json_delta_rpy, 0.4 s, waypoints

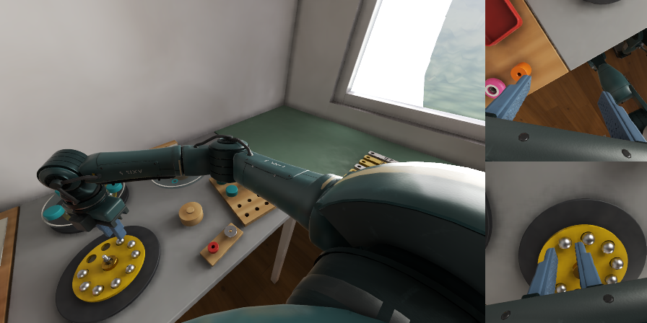R 500 24 64, 1 1 -100, -80 -60 -1, 24. L 300 240 185, 0 0 -100, -69 -72 1, 88. Base. Head -41 38. Camera 95 -56 489, 60 -52 -61, -65 -76 0

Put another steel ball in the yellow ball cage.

{"right": {"position": {"x": -17.3, "y": -65.8, "z": 24.2}, "rotation": {"roll": 0.0, "pitch": -0.1, "yaw": -0.6}, "grip": 0.28}, "left": {"position": {"x": 0.0, "y": 0.0, "z": -0.1}, "rotation": {"roll": -0.1, "pitch": -0.1, "yaw": -0.3}}, "base": {"forward": -0.5, "left": 0.2, "turn_left": 0.0}}
